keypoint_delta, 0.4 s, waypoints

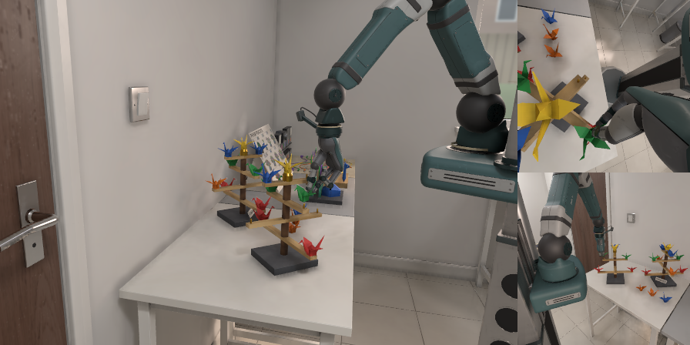R 149 269 977, -50 83 -24, 76 55 34, 0, tips 15 35 125, 17 51 125, 6 44 70. Base. Camera 506, 1 23 97, 100 -3 0

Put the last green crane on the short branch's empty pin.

R508511498490496505490497504t501506498i500498499m500500500 B500500500
